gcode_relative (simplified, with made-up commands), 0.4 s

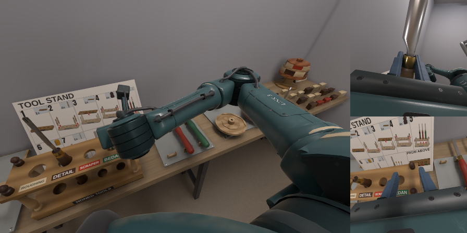R 441 -18 214, 79 9 -61, 9 -100 -4, 46. L 335 342 506, 46 -83 32, -88 -48 1, 26. Base. Head -25 42. Camera 105 -35 524, 67 -31 -67, -42 -91 0

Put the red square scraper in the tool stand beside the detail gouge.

T1 G91 G1 X15.2 Y-83.2 Z5.4 A-0.1 B14.5 C-0.2 S46.1
T2 G91 G1 X0.0 Y0.0 Z0.0 A0.0 B0.0 C0.0 S0.1
